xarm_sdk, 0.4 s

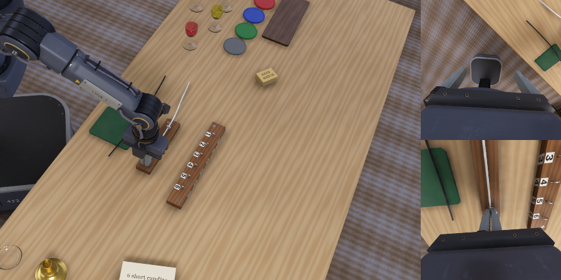R 499 -521 836, 0 0 -100, 82 -58 0, 3. L 444 -41 1063, 0 0 -100, 0 -100 0, 110. Camera 419 -1254 2036, 19 54 -82, 98 -18 11
right.set_servo_cartesian([499.0, -521.0, 835.8, 179.8, 0.0, 54.7])
right.set_gripper_position(20)
left.set_servo_cartesian([443.9, -41.1, 1063.0, -179.9, 0.1, 0.0])
left.set_gripper_position(850)

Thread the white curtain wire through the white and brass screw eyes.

right.set_servo_cartesian([471.8, -558.1, 836.1, 179.8, 0.0, 54.7])
right.set_gripper_position(1)
left.set_servo_cartesian([443.7, -41.3, 1063.1, -179.9, 0.1, 0.0])
